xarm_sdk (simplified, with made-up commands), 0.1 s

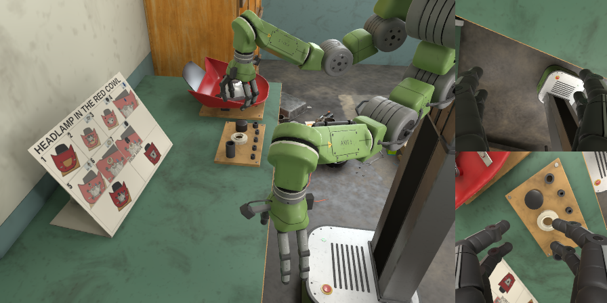R 540 -61 135, 12 -2 -99, -86 50 -12, 57, tips 18 -36 146, 18 37 147, -18 36 146, -18 -37 146. L 362 507 125, 0 0 -100, 36 -93 0, 126, tips 18 74 147, 18 -74 147, -18 -74 147, -18 74 147. Base. Camera 386 979 730, 14 -78 -61, -99 -17 -2
right.set_servo_cartesian([539.5, -60.5, 134.7, -173.3, 2.6, -119.9])
right.set_gripper_position(384)
right.move_thumb(18.1, -36.3, 146.1)
right.move_index(18.4, 36.7, 146.6)
right.move_middle(-18.4, 36.4, 146.3)
right.move_ring(-18.4, -36.7, 146.5)
left.set_servo_cartesian([361.8, 507.0, 125.3, -180.0, -0.1, 20.8])
left.set_gripper_position(850)
left.move_thumb(18.4, 74.0, 146.6)
left.move_index(18.4, -74.1, 146.5)
left.move_middle(-18.4, -74.1, 146.5)
left.move_ring(-18.4, 74.1, 146.5)
base.move(0.0, 0.0, 0.0)

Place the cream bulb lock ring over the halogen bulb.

right.set_servo_cartesian([529.2, -23.0, 99.0, -176.4, 0.7, -105.0])
right.set_gripper_position(386)
right.move_thumb(18.1, -36.5, 146.1)
right.move_index(18.4, 37.0, 146.6)
right.move_middle(-18.4, 36.3, 146.1)
right.move_ring(-18.4, -36.7, 146.1)
left.set_servo_cartesian([361.9, 507.2, 125.1, -180.0, -0.1, 20.8])
